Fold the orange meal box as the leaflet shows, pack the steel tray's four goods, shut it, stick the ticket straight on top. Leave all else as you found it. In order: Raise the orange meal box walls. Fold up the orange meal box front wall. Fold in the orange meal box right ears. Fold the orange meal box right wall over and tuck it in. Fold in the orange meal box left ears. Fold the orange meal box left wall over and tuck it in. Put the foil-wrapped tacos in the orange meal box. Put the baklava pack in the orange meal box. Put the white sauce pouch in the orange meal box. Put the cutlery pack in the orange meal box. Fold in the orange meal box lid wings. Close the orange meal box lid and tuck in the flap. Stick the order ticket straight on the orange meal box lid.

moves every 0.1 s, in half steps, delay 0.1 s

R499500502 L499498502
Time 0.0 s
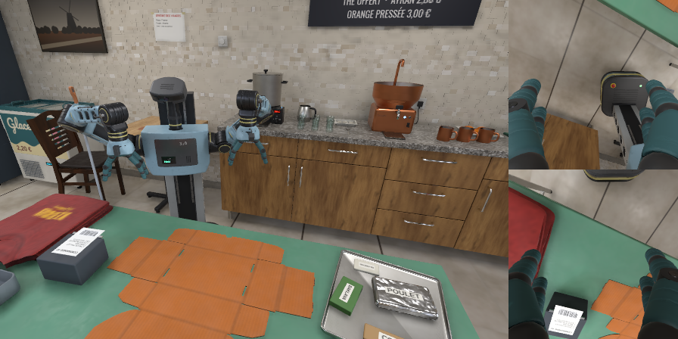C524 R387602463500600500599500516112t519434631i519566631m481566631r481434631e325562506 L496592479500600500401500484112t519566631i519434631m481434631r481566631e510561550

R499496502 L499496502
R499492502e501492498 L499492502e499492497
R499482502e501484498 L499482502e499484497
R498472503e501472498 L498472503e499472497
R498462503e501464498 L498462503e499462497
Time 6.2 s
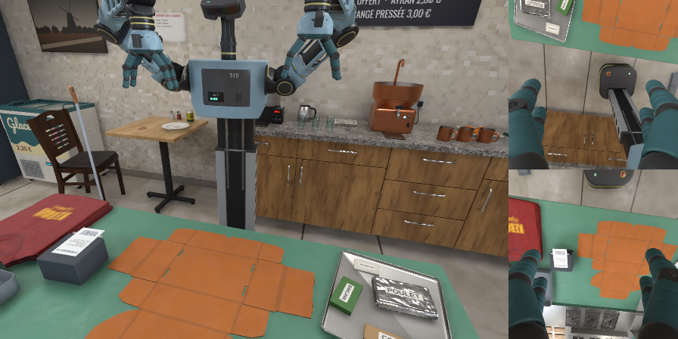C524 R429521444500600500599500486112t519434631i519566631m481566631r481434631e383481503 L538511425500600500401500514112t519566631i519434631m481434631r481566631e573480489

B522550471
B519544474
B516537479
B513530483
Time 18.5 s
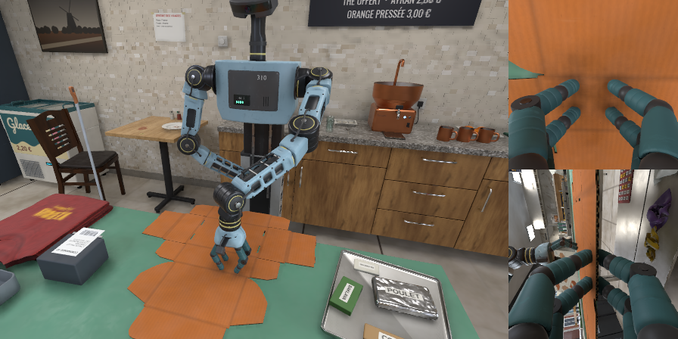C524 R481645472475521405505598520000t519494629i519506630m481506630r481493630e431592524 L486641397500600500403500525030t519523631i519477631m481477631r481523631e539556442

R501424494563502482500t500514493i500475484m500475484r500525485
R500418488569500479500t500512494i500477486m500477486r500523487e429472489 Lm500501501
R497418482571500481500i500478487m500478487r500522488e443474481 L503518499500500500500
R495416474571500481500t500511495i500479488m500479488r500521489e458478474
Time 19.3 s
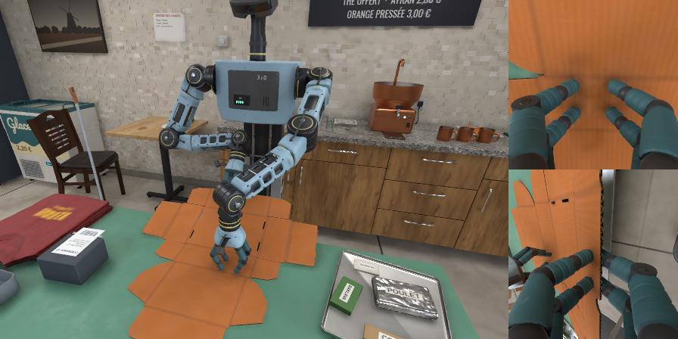C524 R479619465485584447522555581000t519493629i519507631m481508631r481494630e416585516 L486641396500600500403500525030t519523631i519477631m481477631r481523631e538556442

R479376409552498485500i500480489m500480489 L504518500r500502501
R477384401541498488500r500517492e515452377 Lt500501500
R475394393531500491500e498430371
R471404383523500493500e488414375
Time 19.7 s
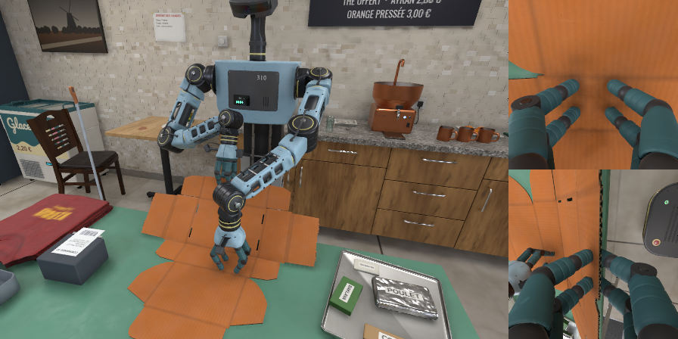C524 R476601451492595470524531592000t519493630i519507631m481507631r481493630e418580499 L486641396500600500403500525030t519523631i519477631m481477631r481523631e539556442

R469418375520500494500e484404389 Lm500502500
R468432377518500494500e482400404
R477450408512500496500e486420432
R488470450e487450464
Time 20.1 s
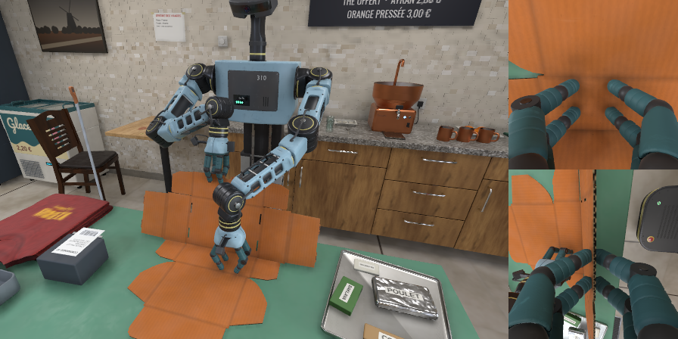C524 R472591435495598480525521595000t519493630i519506631m481506630r481492631e417569486 L486641397500600501403500525030t518523631i519477631m481477631r481523631e539556442

R505494510496500500500e475470494 Lr500503501
R517514560489500503500e461474509
R526532591485500505500e451470514
R528546602486500503500e455470512
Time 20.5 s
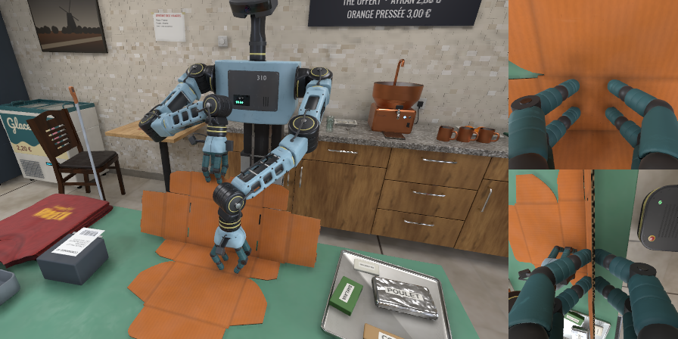C524 R472592437494597476525524594000t519492630i519506631m481506630r481492631e411561484 L486641396500600501403500525030t518523631i519477631m481477631r481523631e539556442

R528554602488500504500e470488514
R526564599489500503500e486510519
R526576591485500505500 Lt501500500
R522580582482500506500
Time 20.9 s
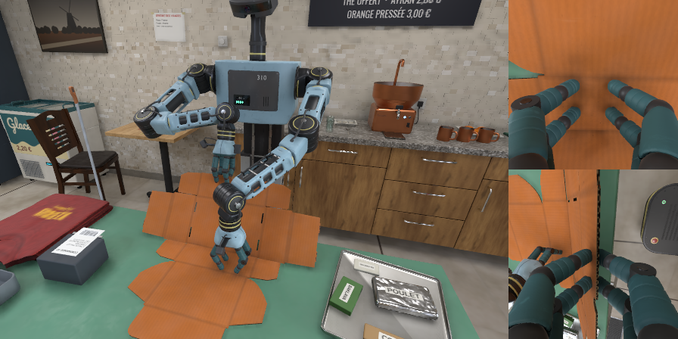C524 R476600451492595469525532592000t519493630i519507631m481506631r481492631e408560485 L486641396500600501403500525030t518524631i519477631m481477631r481523631e539556442

R515562559485500505500
R509538534 Li500499501
hold
Li500498501
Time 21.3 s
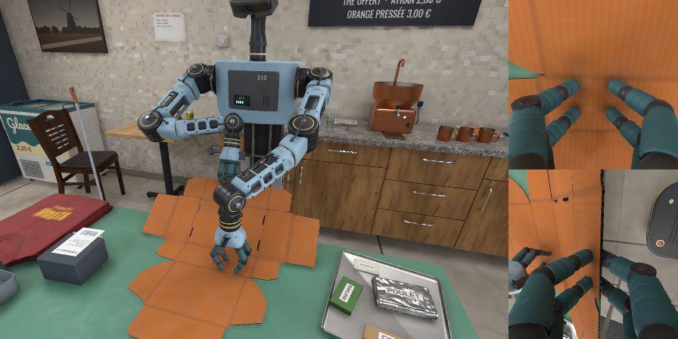C524 R479609460490592461524540588000t519493630i519507631m481507631r481493631e408564489 L486641396500600500403500525030t519523631i519477631m481477631r481523631e539556442

Lm500502501
Rt500508497 Lt500499500
R499504502500500500500t500511495i500476485m500476485r500522487 L502512501r500503501
R502524515488500504500t500519489i500466474m500466474r500533476 L502488501
R507548530474500507500t500522487i500463470m500463470r500536473 L504460500498498503500t500506501i500491501m500495501r500509501
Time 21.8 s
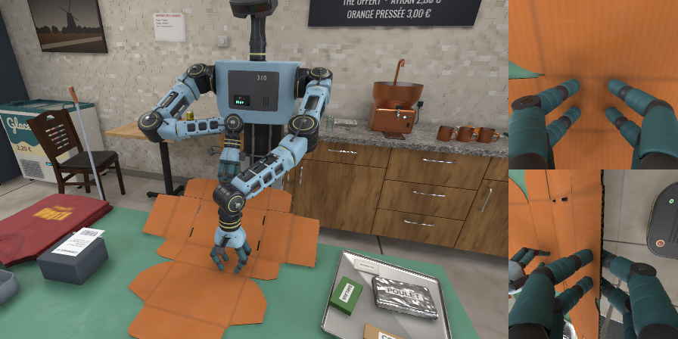C524 R479610460490592461524540588000t519493630i519507631m481507631r481493631e409565489 L486641396500600501403500525030t519523631i519477631m481477631r481523631e539556442

R511570542462500512500i500462469m500462469 L524430499493490512500t500514500i500482500m500486500r500518500
R514580549457500513500 L553410495488480528500i500487499r500512499
R515582547454500514500i500462468 L579412486482464548500t500508499i500493499m500490499r500507499e702470477
R514582542451498514500t500520488 L596424470480452566500r500501499
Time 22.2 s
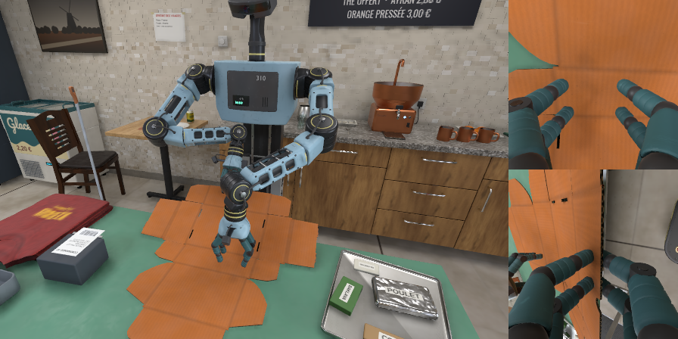C524 R480620465485581444522558578000t519494629i519507631m481507631r481494630e412570491 L489632395493600496402494520056t519535631i519464631m481466632r481537631e551553437

R511580535446498516500e550558541 L601442452481444580500r500499500
R508578529440498517500e552566561 L599460439486442588500
R505574526437500518500e553570578 L593480426490444592500
R504572524437500518500t500515492i500469478m500469478r500528482e558566585 L584500418494448593500
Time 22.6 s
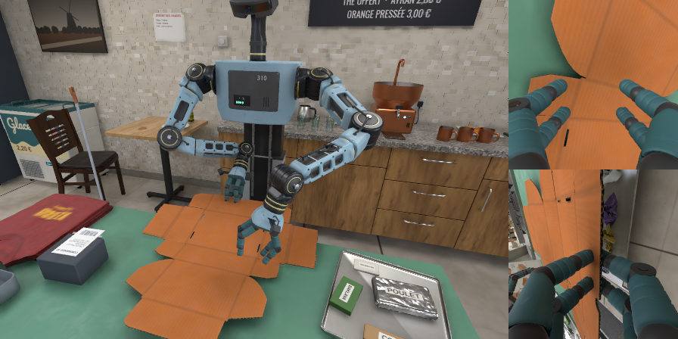C524 R481633470478556420515583554000t519494629i519507631m481507631r481494630e421581499 L505623387453585477414450492057t519536631i519464631m481464631r481536631e589552443

R503572521437500518500t500505497i500488494m500488494r500510495e564560590 L564532412496454589500
R502568515439498519500t500499500i500501500m500501500r500499500e569552585 L545558417497460581500
R500550512456498515500t500497500i500504500m500504500r500497500e554534564 L530558441497470557500
R500528512t500496500i500506500m500505500r500496500e531520541 L520542468
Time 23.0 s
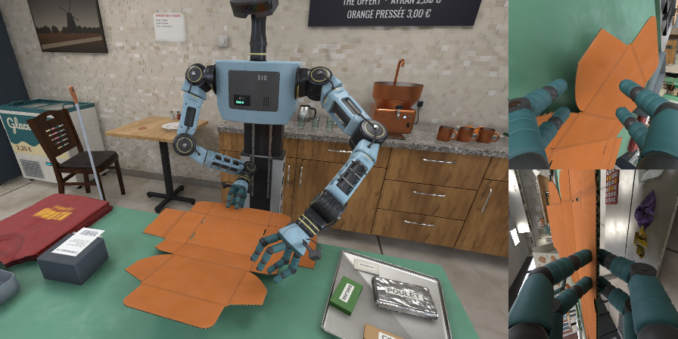C524 R482643472475525406507597524001t519492629i519509631m481509631r481491631e432590512 L511628374427558465447419477057t519536631i519464631m481464631r481536631e590565452

R502510520t500489501i500512500m500512500r500489500e512510531
R504498531m500510500e501508536
R508494540500500500500t500493501i500507500m500507500e499508544
R510486544501500498500t500498501e493506550
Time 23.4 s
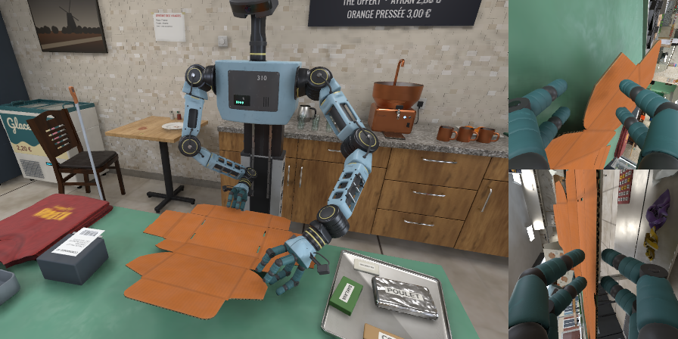C524 R483644475475521405505598520020t519482630i519518631m481518631r481483631e433591516 L513630372425553461453415475057t519536631i519464631m481464631r481536631e588568454

R508456536514500497500e466500552
R506422520526500493500e444492557
R508406486537500490500e440488543
R512410451541500488500
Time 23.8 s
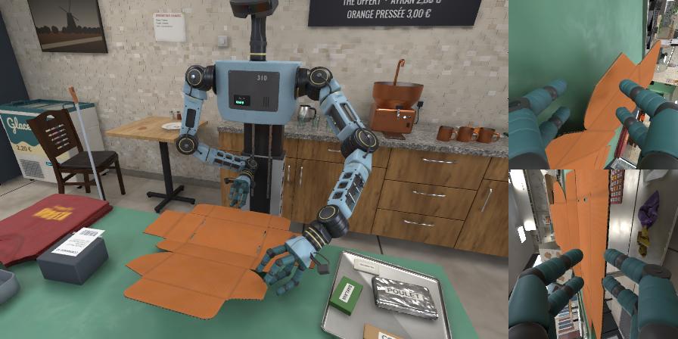C524 R484637480475530408508595529022t519481631i519519631m481519631r481481631e429591524 L513631372425553461453415475057t519536631i519464631m481464631r481536631e588568454

R517436416541500488500
R522464393541500488500t500505500i500495500m500495500r500504500
R526484382541498488500
R528492376537498490500t500504500i500495500
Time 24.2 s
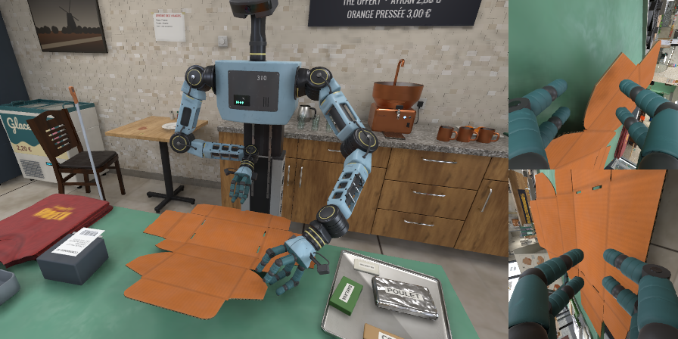C524 R488628465477554419514584553016t519485631i519517631m481516631r481483631e425590522 L513631372425553461453415475057t519536631i519464631m481464631r481536631e588568454

R528498371527498491500t500502499i500496499m500497499r500503499
R527506369t500507497i500489495m500489495r500511496
R519532375t499500500i500499500m500499500r500502500
R511554391t500498501m500501501r500500501
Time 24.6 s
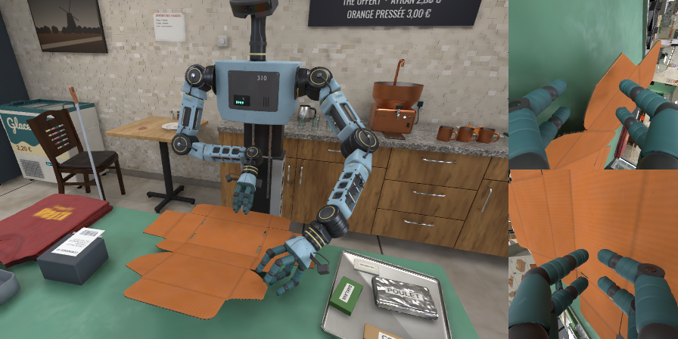C524 R492629447480564426516577562005t519489630i519510629m481511629r481488629e430590514 L513631372425553461453415475057t519536631i519464631m481464631r481536631e588568454

R503560427i500505502
R500550462
R497538489
R497530501
